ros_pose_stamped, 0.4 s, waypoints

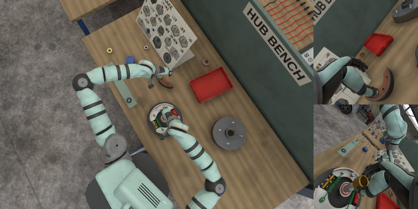R 373 235 180, 0 0 -100, 19 98 0, 27, tips 13 19 104, 20 59 105, 5 59 105. L 488 436 142, 0 0 -100, -98 17 0, 56, tips 13 -5 105, 20 -73 105, 5 -74 106. Base. Camera 261 138 1235, 10 16 -98, 85 -53 0
right_pose: {position: {x: 0.3728, y: 0.2354, z: 0.1796}, orientation: {x: 0.093, y: 0.996, z: 0.000, w: 0.001}}
right_gripper: {position: 0.0271}
right_thumb: {thumb_x: 0.0132, thumb_y: 0.0194, thumb_z: 0.1043}
right_index: {index_x: 0.0203, index_y: 0.0592, index_z: 0.1052}
right_middle: {middle_x: 0.0053, middle_y: 0.0591, middle_z: 0.1052}
left_pose: {position: {x: 0.4878, y: 0.4363, z: 0.1421}, orientation: {x: 0.643, y: -0.766, z: 0.001, w: 0.000}}
left_gripper: {position: 0.0564}
left_thumb: {thumb_x: 0.0129, thumb_y: -0.0048, thumb_z: 0.1049}
left_index: {index_x: 0.0197, index_y: -0.0734, index_z: 0.1055}
left_middle: {middle_x: 0.0053, middle_y: -0.0742, middle_z: 0.1056}
base: {forward: 0.0000, left: 0.0000, turn_left: 0.000}

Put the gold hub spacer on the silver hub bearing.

right_pose: {position: {x: 0.3735, y: 0.2360, z: 0.1650}, orientation: {x: 0.093, y: 0.996, z: 0.003, w: 0.002}}
right_gripper: {position: 0.0127}
right_thumb: {thumb_x: 0.0148, thumb_y: 0.0374, thumb_z: 0.0993}
right_index: {index_x: 0.0190, index_y: 0.0502, index_z: 0.1031}
right_middle: {middle_x: 0.0052, middle_y: 0.0499, middle_z: 0.1022}
left_pose: {position: {x: 0.4878, y: 0.4361, z: 0.1423}, orientation: {x: 0.643, y: -0.766, z: 0.001, w: 0.000}}
left_gripper: {position: 0.0563}
left_thumb: {thumb_x: 0.0131, thumb_y: -0.0049, thumb_z: 0.1049}
left_index: {index_x: 0.0196, index_y: -0.0734, index_z: 0.1055}
left_middle: {middle_x: 0.0052, middle_y: -0.0750, middle_z: 0.1055}
base: {forward: 0.0000, left: -0.0001, turn_left: 0.000}
